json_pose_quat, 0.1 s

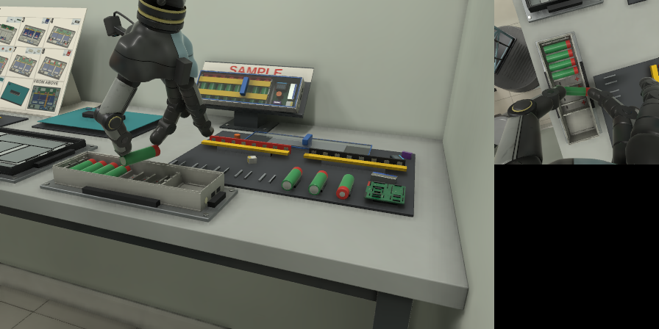R 562 112 85, -14 31 -94, 88 47 2, 39, tips 0 -32 176, 30 113 165, 0 31 179, -30 112 168. Base. Camera 467 -522 269, 37 86 -34, 92 -39 2
{"arm": {"position": [0.562, 0.112, 0.085], "rotation": [0.144, -0.507, -0.844, -0.100], "gripper": 0.039, "thumb": [0.000, -0.032, 0.176], "index": [0.030, 0.113, 0.165], "middle": [0.000, 0.031, 0.179], "ring": [-0.030, 0.112, 0.168]}, "base": [0.000, 0.000, 0.000]}

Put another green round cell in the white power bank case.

{"arm": {"position": [0.543, 0.117, 0.077], "rotation": [0.184, -0.382, -0.901, -0.090], "gripper": 0.024, "thumb": [0.000, -0.029, 0.175], "index": [0.030, 0.114, 0.165], "middle": [0.000, 0.026, 0.178], "ring": [-0.030, 0.118, 0.163]}}
